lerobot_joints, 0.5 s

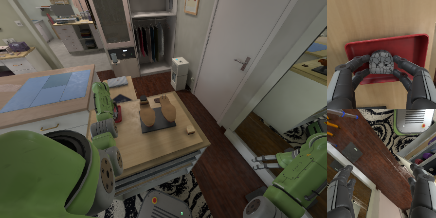R joints 33 -17 87 48 107 163 -16, 425 -419 106, 0 0 -100, 0 100 0, 126, tips 18 -74 147, 18 74 147, -18 74 147, -18 -74 147. L joints 43 31 36 34 135 127 -60, 496 580 34, 0 0 -100, 88 48 0, 49, tips 19 33 147, 18 -33 147, -18 -35 147, -18 35 147. Torso joints 701. Base. Head 20 47. Camera 109 28 693, 64 23 -73, 34 -94 0
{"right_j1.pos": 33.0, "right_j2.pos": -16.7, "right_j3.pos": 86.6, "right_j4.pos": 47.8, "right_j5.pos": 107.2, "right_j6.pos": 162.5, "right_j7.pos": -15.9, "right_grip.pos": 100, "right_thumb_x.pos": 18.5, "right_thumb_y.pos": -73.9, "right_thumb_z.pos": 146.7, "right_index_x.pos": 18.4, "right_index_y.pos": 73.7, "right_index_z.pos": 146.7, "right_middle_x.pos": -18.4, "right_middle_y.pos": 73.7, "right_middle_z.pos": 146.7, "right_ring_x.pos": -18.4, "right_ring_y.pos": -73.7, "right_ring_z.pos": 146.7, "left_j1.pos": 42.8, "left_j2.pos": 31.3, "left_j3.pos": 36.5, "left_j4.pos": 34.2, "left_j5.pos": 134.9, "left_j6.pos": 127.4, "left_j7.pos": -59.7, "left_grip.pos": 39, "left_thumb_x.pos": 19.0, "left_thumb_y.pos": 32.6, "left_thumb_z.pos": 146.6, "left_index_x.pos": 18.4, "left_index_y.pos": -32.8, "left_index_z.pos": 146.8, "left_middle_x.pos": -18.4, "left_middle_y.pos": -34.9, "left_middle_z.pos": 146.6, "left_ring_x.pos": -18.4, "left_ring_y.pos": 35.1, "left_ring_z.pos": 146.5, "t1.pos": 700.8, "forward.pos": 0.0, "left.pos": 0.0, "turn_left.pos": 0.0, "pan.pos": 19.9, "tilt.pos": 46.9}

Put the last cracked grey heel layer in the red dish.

{"right_j1.pos": 33.0, "right_j2.pos": -16.7, "right_j3.pos": 86.6, "right_j4.pos": 47.8, "right_j5.pos": 107.2, "right_j6.pos": 162.5, "right_j7.pos": -15.9, "right_grip.pos": 100, "right_thumb_x.pos": 18.5, "right_thumb_y.pos": -73.8, "right_thumb_z.pos": 146.7, "right_index_x.pos": 18.4, "right_index_y.pos": 73.6, "right_index_z.pos": 146.7, "right_middle_x.pos": -18.4, "right_middle_y.pos": 73.6, "right_middle_z.pos": 146.7, "right_ring_x.pos": -18.4, "right_ring_y.pos": -73.6, "right_ring_z.pos": 146.7, "left_j1.pos": 42.8, "left_j2.pos": 31.3, "left_j3.pos": 36.4, "left_j4.pos": 34.3, "left_j5.pos": 135.0, "left_j6.pos": 127.3, "left_j7.pos": -59.6, "left_grip.pos": 51, "left_thumb_x.pos": 19.0, "left_thumb_y.pos": 40.0, "left_thumb_z.pos": 146.6, "left_index_x.pos": 18.4, "left_index_y.pos": -40.2, "left_index_z.pos": 146.8, "left_middle_x.pos": -18.4, "left_middle_y.pos": -41.1, "left_middle_z.pos": 146.6, "left_ring_x.pos": -18.4, "left_ring_y.pos": 41.5, "left_ring_z.pos": 146.5, "t1.pos": 700.8, "forward.pos": 0.0, "left.pos": 0.0, "turn_left.pos": 0.0, "pan.pos": 19.9, "tilt.pos": 46.9}
